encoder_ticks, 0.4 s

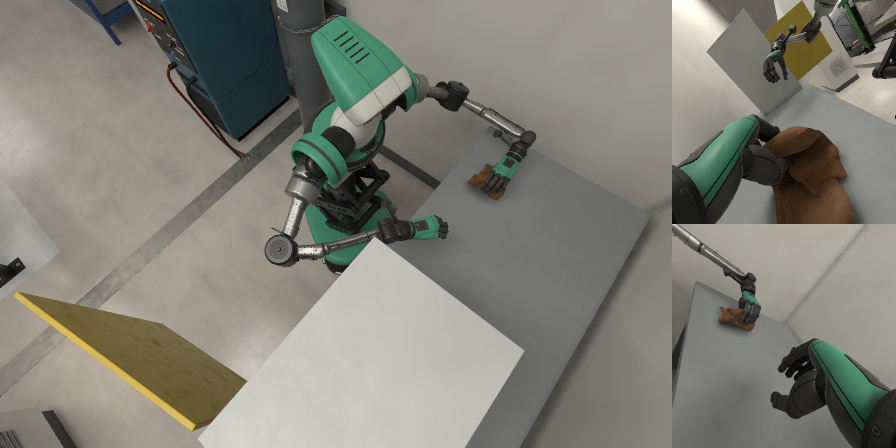R joints 61 72 -53 130 80 -35 1, 473 -93 945, 25 34 -91, 54 73 42, 31, tips 15 24 124, 21 70 125, 4 70 125, -13 70 122, -28 72 109. L joints 54 51 -39 70 128 -85 -88, 529 244 844, 0 -49 -87, 0 87 -49, 2, tips 18 -45 121, 23 -63 127, 5 -60 126, -13 -53 122, -28 -54 109. Torso joints 190. Base. Camera 539 -602 1993, -30 28 -91, 76 65 -5
2746,2864,1448,3528,2959,1653,2055,31,15,24,124,21,70,125,4,70,125,-13,70,122,-28,72,109,2665,2634,1602,2843,3499,1081,1052,2,18,-45,121,23,-63,127,5,-60,126,-13,-53,122,-28,-54,109,190,0,0,2048

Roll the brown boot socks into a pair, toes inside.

2746,2864,1448,3527,2959,1653,2055,31,15,24,124,21,69,125,4,70,125,-13,70,122,-28,73,109,2647,2553,1658,2653,3610,967,945,0,21,-78,100,19,-33,113,5,-45,119,-12,-52,122,-28,-55,109,190,0,0,2048
